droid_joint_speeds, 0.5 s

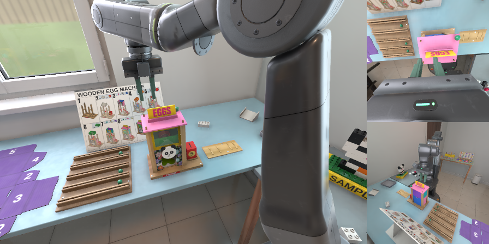R joints -31 28 55 0 97 31, 543 216 1083, 0 0 -100, -1 -100 0, 28. Torso joints 330. Base. Camera 21 242 1303, 81 -22 -54, -29 -96 -3

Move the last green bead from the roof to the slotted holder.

[0.36, 0.03, 0.19, 0.00, -0.22, -0.36, 0.75, 0.000, 0.000, 0.000, 0.000]
